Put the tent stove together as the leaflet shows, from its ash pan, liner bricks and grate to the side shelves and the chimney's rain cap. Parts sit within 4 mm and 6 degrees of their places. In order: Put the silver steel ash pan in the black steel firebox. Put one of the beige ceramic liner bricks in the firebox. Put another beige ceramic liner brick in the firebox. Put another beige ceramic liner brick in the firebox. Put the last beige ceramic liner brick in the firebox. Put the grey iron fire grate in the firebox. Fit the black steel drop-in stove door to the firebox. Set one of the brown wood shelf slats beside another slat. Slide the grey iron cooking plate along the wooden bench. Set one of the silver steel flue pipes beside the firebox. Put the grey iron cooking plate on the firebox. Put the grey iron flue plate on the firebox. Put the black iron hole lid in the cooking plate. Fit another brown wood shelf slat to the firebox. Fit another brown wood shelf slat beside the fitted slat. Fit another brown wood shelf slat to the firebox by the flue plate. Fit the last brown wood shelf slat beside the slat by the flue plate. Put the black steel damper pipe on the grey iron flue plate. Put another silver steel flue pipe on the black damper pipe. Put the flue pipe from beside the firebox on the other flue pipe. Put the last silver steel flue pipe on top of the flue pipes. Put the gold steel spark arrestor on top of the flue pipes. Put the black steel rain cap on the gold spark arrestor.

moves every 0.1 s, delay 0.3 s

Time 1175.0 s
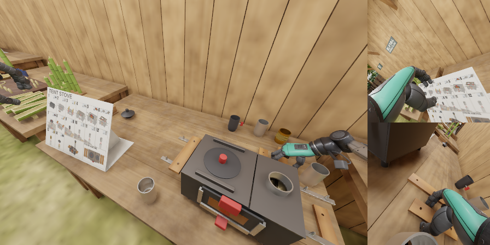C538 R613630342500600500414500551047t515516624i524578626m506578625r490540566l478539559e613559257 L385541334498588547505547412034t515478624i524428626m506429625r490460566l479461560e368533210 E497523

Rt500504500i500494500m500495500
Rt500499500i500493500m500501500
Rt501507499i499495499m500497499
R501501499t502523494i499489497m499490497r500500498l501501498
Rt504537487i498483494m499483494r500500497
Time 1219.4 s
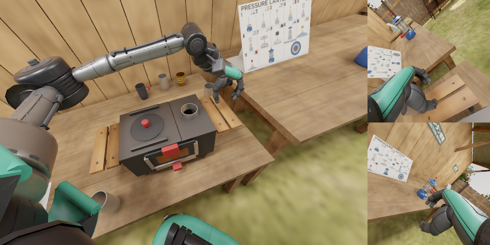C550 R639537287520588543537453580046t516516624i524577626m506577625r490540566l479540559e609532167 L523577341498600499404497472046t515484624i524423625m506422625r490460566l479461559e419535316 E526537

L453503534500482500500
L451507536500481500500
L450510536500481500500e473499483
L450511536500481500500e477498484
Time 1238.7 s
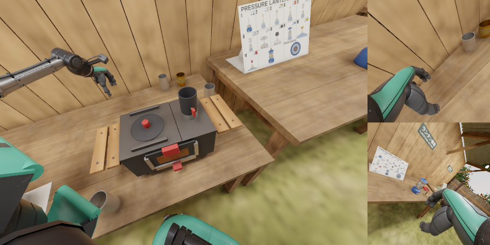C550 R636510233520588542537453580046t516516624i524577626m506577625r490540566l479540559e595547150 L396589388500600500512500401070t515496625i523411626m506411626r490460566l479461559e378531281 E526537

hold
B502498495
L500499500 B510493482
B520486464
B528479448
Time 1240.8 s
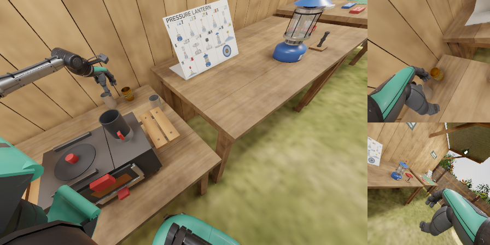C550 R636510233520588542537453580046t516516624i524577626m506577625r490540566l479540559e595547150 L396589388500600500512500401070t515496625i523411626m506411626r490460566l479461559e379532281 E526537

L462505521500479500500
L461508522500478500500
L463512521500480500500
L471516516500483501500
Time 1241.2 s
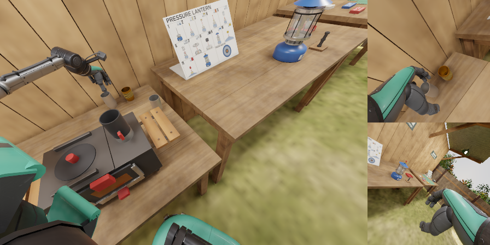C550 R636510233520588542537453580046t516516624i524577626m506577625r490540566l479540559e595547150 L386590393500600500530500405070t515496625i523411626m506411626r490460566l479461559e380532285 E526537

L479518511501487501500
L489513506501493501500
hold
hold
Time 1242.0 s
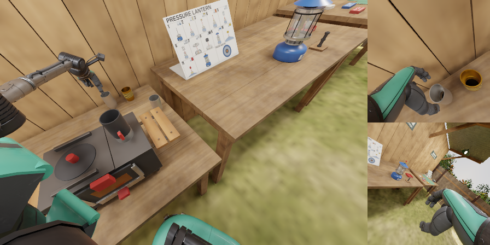C550 R636510233520588542537453580046t516516624i524577626m506577625r490540566l479540559e595547150 L371598402500600500557500418070t515496625i523411626m506411626r490460566l479461559e390536297 E526537

L500529501
L500523500
L500516500
L500508500
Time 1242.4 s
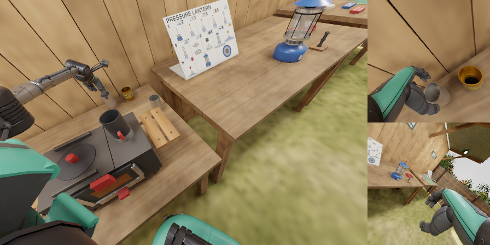C550 R636510233520588542537453580046t516516624i524577626m506577625r490540566l479540559e595547150 L371607402500600500557500418070t515496625i523411626m506411626r490460566l479461559e392539299 E526537

hold
hold
hold
Lt500496500i500503500m500505500
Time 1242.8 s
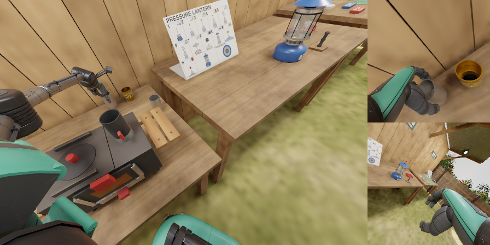C550 R636510233520588542537453580046t516516624i524577626m506577625r490540566l479540559e595547150 L371613402500600500557500418070t515496625i523411626m506411626r490460566l479461559e394542300 E526537

hold
Lt500496500i500503500m500505500
Lt500496500i500503500m500505500
Li500504500m500505500
Lt500497500m500505500
Lt500502500i500504500m500506500
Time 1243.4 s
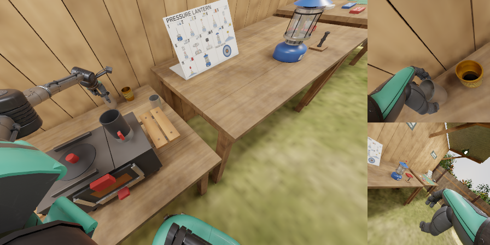C550 R636510233520588542537453580046t516516624i524577626m506577625r490540566l479540559e595547150 L371613402500600500557500418062t515492625i523414626m506416626r490460566l479461559e393542300 E526537

Li500504500m500506500
Li500504500m500506500
Li500505500m500501500
Li500505500
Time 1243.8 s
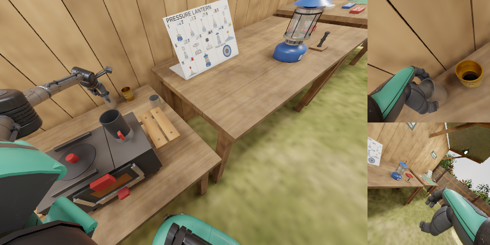C550 R636510233520588542537453580046t516516624i524577626m506577625r490540566l479540559e595547150 L371613402500600500557500418055t515490625i523418626m506422626r490460566l479461559e393541300 E526537

Li500506500m500499499
Li500506500
Li500501500m500501500
Lt501484499i500507498m500508498r500500499l500499499
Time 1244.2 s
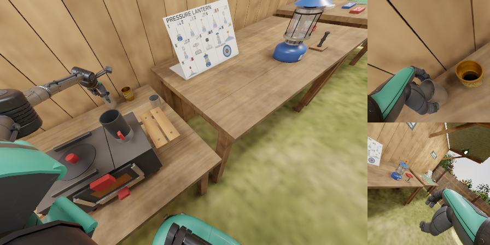C550 R636510233520588542537453580046t516516624i524577626m506577625r490540566l479540559e595547150 L371613402500600500557500418053t515493625i523424626m506425626r490460566l479461559e393541300 E526537

Lt502468495i499514496m500515495r500500497l501499498
Lt503458490i498520494m499519493l501500497
Lr500500497l501500497
Lt504458489i497522494m499520493r500500497
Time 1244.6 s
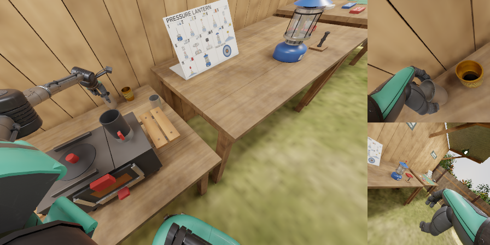C550 R636510233520588542537453580046t516516624i524577626m506577625r490540566l479540559e595547150 L371613402500600500557500418050t515492625i524427626m506427625r490460566l479461559e393542300 E526537

Lr500500497l500500498
Lr500500497l500500498
L500499500
Lr500499497l500499498
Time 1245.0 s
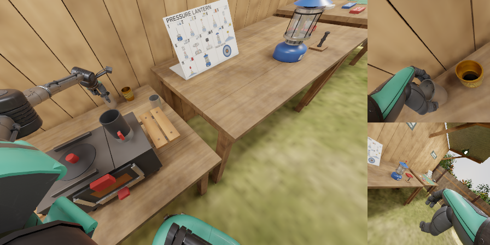C550 R636510233520588542537453580046t516516624i524577626m506577625r490540566l479540559e595547150 L371613402500600500557500418047t515489625i524427625m505428625r490460562l479461556e393541300 E526537

Lt503466492i498519495m500516495l500499498
Lt502470494i499517496m500514496l500499498
Lr499499498
L500497500l500499499
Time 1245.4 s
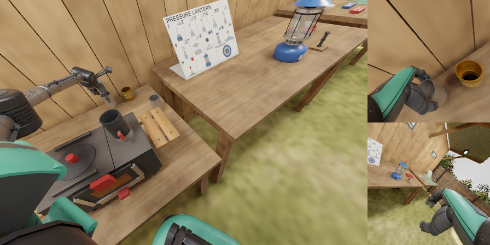C550 R636510233520588542537453580046t516516624i524577626m506577625r490540566l479540559e595547150 L371613402500600500557500418047t515489625i523427625m505428625r490460558l479460553e394541300 E526537

L500494500
L500489499r500498499
L500483499t503466493i497519496m500516495
L500483500t503462491i497521495m500518494
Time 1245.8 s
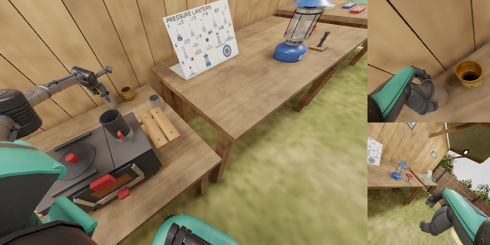C550 R636510233520588542537453580046t516516624i524577626m506577625r490540566l479540559e595547150 L371612402500600500557500418047t515490624i524427625m506428625r490459556l478459551e393541300 E526537

L500490500t504458489i497523493m500520492
hold
hold
L506488497500501500500m499519493
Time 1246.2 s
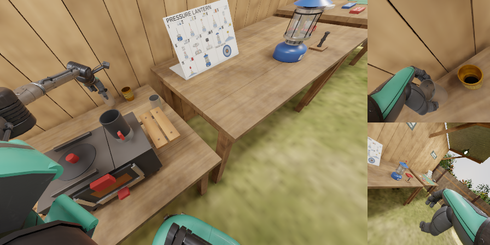C550 R636510233520588542537453580046t516516624i524577626m506577625r490540566l479540559e595547151 L371606403500600500557500418047t515489624i524427626m506428625r490457556l478458551e392540299 E526537

L514475494500503500500
L527468488501506501500
L537469483501508501500
L547471479501509500500
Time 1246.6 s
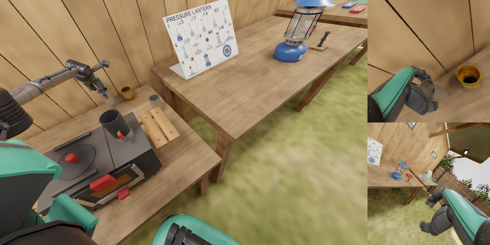C550 R636510233520588542537453580046t516516624i524577626m506577625r490540566l479540559e595546150 L373604402500600500556500417047t515490624i524428626m506428625r490457556l478458551e391539298 E526537

L553472478501510500500
L557473476501511500500
L557474475501511500500
L557474475500511500500
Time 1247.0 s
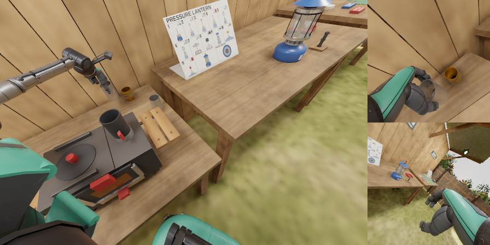C550 R636510233520588542537453580046t516516624i524577626m506577625r490540566l479540559e595547150 L388592395499600502547503412047t515490625i524428626m505429625r490457556l478458551e384534290 E526537

L558475475500511500500
L558475475501511500500
L558475475501511500500
L558475475501511500500
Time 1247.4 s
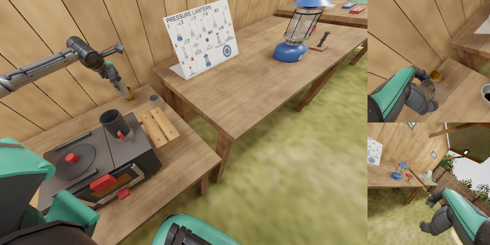C550 R636510233520588542537453580046t516516624i524577626m506577625r490540566l479540559e595547151 L411581385498600505533505406047t515490625i524428626m505429625r490457556l478458551e380531284 E526537

L558474476501511500500
L558475476501511500500
L558475475500512500500e511498519
L558475475500512499500e515496522
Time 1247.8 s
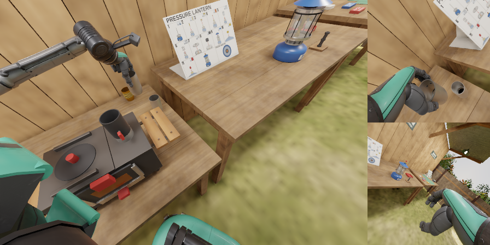C550 R636510233520588542537453580046t516516624i524577626m506577625r490540566l479540559e595547150 L435571375498600508519508402047t515490625i524428626m505429625r490457556l478458551e380531285 E526537

L557474475501511499500e519495524
L556476475501511500500e522496526
L557474476502511500500e525494527
L557474476502511499500e530492528
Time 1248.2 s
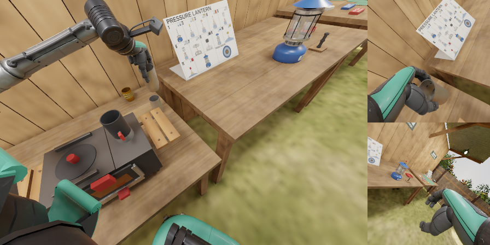C550 R636510233520588542537453580046t516516624i524577626m506577625r490540566l479540559e595546150 L458561365500600509503509400047t515490625i524428626m505429625r490457556l478458551e385530292 E526537

L557475475501511499500
L556475475501511500500
L556475475501511500500
L556474475501511499500e543486522
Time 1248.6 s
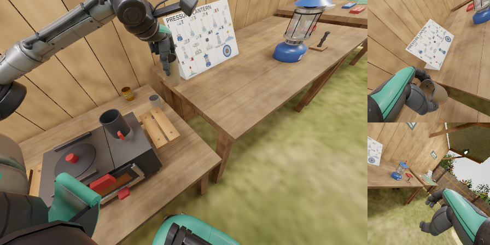C550 R636510233520588542537453580046t516516624i524577626m506577625r490540566l479540559e595546150 L482550355502599512488512402047t515490625i524428626m505429625r490457556l478458551e395528303 E526537

L556475476501511499500e544482518
L555475476502511499500
L554478476502510499500
L551482477502510499500
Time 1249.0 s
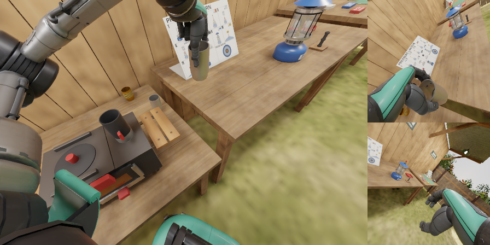C550 R636510233520588542537453580046t516516624i524577626m506577625r490540566l479540559e595547150 L505540345504599513473513405047t515490625i524428626m505429625r490457556l478458551e412524313 E526537

L546488480501509499500
L536499484501507499500
L525508488501505499500e518498501
L513508494e507501501
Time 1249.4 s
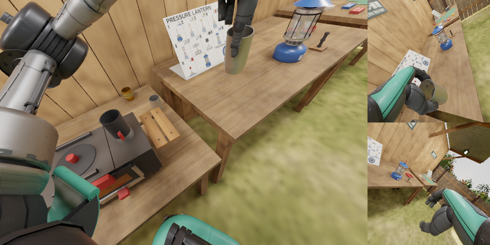C550 R636510233520588542538453580046t516516624i524577626m506577625r490540566l479540559e595547150 L527532336506599515459516410047t515490625i524428626m505429625r490457556l478458551e431517318 E526537

L504503498500501499500e502500500
hold
hold
hold
